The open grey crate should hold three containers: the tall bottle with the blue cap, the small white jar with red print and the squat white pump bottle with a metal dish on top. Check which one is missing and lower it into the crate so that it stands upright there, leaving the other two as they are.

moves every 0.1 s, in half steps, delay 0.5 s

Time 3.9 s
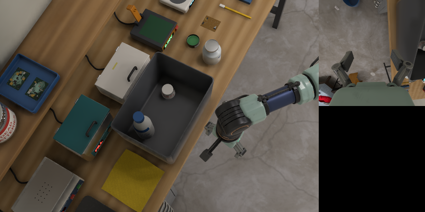C570 R515804329493600497424496565096e589742360

hold
R501494509499502502500
R503484524501506504500
R505476548501512511500
R507468570501518517500
R509470583500522521500
R506472584499526523500
R508478585498528525500
R507482582498528527500
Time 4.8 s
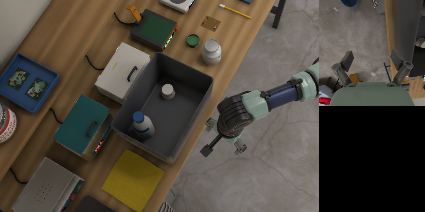C570 R515801334488599497427494568096e593744363

R508486580496528526500
R506486578494526525500
R507490576492526525500
R508492578492528525500
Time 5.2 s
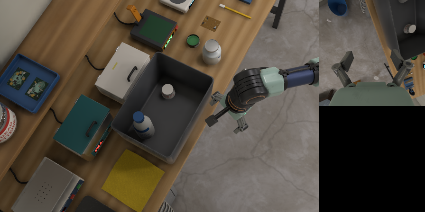C570 R517794352472596499443484581096e607746369

R508494580490528524500
R507494582488528523500
R508498587486528523500
R510500594486528523500
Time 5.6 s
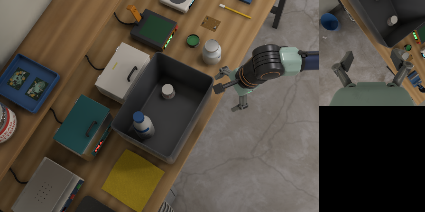C570 R519791368455589501463480591096e621746370

R512506599486526518500
R513512603484526511500
R510518598484522505500
R508522585489516501500
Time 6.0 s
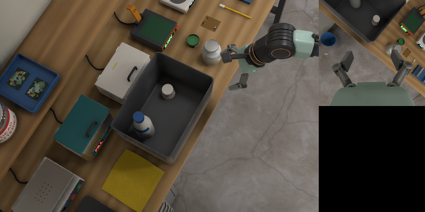C570 R520790386442581504485485598096e629744366

R507522563494512498500
R505522542
R503516522
hold
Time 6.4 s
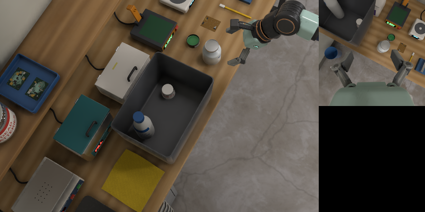C570 R523793407435576505504497600096e624745362

hold
hold
R500502500
R500510500e499510502
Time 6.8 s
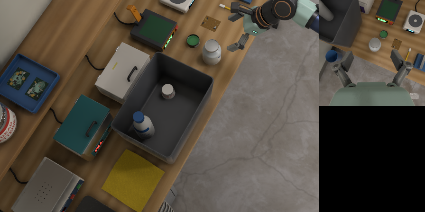C570 R524797417436576506509500600096e619746364

R500526500e497526501
R500540500e497538501
R500550500e497542501
R500548500e497542501
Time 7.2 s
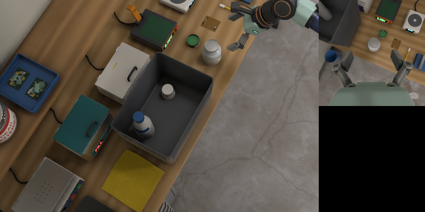C570 R524797417436577506509499600096e619746364

R500544500e499542502
R500542500e500542500
R500540500e500542500
R500532500e500542500
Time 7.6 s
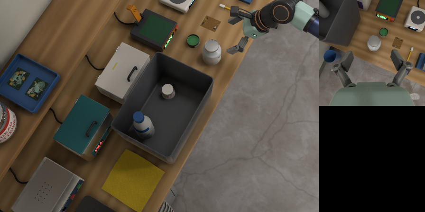C570 R524805417436577506509499600096e619753364

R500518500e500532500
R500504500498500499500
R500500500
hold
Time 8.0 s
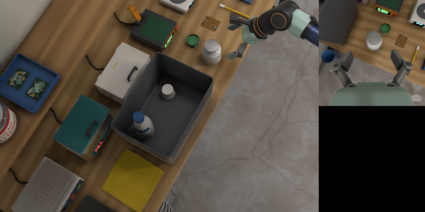C570 R524815417436577506509499600096e619762364

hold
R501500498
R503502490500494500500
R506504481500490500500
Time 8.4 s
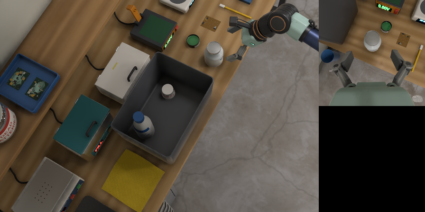C570 R524817417436577506509500600096e619766364

R505506478500488500500
R504504480500490500500
R504502489500494500500
hold
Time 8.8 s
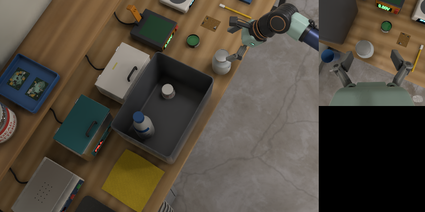C570 R524817416436577505507500600096e619766364

hold
hold
R499518496
R499534491
